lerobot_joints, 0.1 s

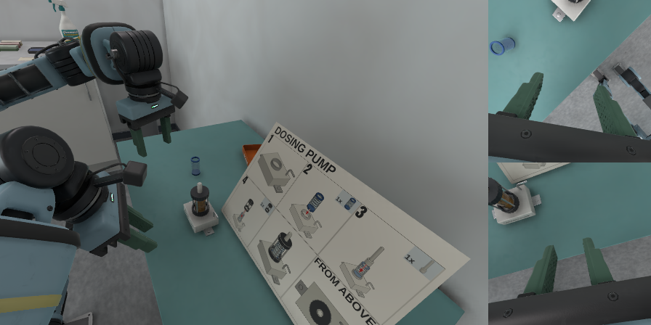R joints 121 56 -58 129 -102 103 67, 491 -246 163, 47 1 -88, 1 -100 -1, 34. L joints 145 3 -83 67 -76 104 9, 545 -21 205, 1 1 -100, -85 -53 -2, 64. Torso joints 263. Base. Camera 514 -523 515, 40 70 -60, 90 -44 9
{"right_j1.pos": 121.1, "right_j2.pos": 55.6, "right_j3.pos": -58.2, "right_j4.pos": 128.9, "right_j5.pos": -101.5, "right_j6.pos": 103.5, "right_j7.pos": 66.6, "right_grip.pos": 31, "left_j1.pos": 144.6, "left_j2.pos": 2.8, "left_j3.pos": -83.1, "left_j4.pos": 67.3, "left_j5.pos": -76.2, "left_j6.pos": 104.5, "left_j7.pos": 8.9, "left_grip.pos": 59, "t1.pos": 263.4, "forward.pos": 0.0, "left.pos": 0.0, "turn_left.pos": 0.0}

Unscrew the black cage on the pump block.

{"right_j1.pos": 121.2, "right_j2.pos": 55.7, "right_j3.pos": -58.1, "right_j4.pos": 129.1, "right_j5.pos": -101.4, "right_j6.pos": 103.6, "right_j7.pos": 66.8, "right_grip.pos": 31, "left_j1.pos": 144.7, "left_j2.pos": 3.0, "left_j3.pos": -83.1, "left_j4.pos": 67.8, "left_j5.pos": -76.1, "left_j6.pos": 104.5, "left_j7.pos": 9.2, "left_grip.pos": 59, "t1.pos": 263.5, "forward.pos": 44.6, "left.pos": -21.9, "turn_left.pos": -3.0}
